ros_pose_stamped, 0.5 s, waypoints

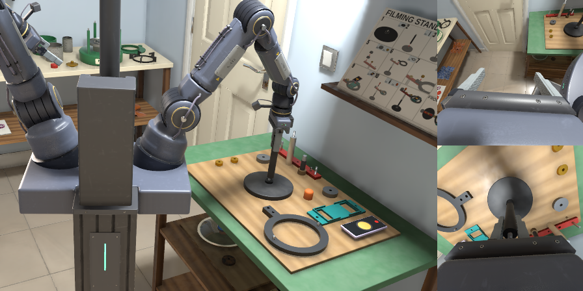R 192 -555 960, 0 0 -100, 100 0 0, 24. L 371 204 1194, 46 -61 -64, -87 -45 -20, 110. Base. Camera -1337 -54 1717, 88 -17 -44, -14 -98 10
right_pose: {position: {x: 0.1919, y: -0.5545, z: 0.9598}, orientation: {x: 0.708, y: 0.706, z: 0.001, w: 0.001}}
right_gripper: {position: 0.0241}
left_pose: {position: {x: 0.3706, y: 0.2041, z: 1.1935}, orientation: {x: 0.750, y: -0.509, z: 0.400, w: 0.135}}
left_gripper: {position: 0.1100}
base: {forward: 0.0000, left: 0.0000, turn_left: 0.000}

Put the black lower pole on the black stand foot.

right_pose: {position: {x: 0.1913, y: -0.5541, z: 0.9500}, orientation: {x: 0.708, y: 0.706, z: 0.002, w: 0.001}}
right_gripper: {position: 0.0015}
left_pose: {position: {x: 0.3706, y: 0.2042, z: 1.1934}, orientation: {x: 0.750, y: -0.509, z: 0.400, w: 0.136}}
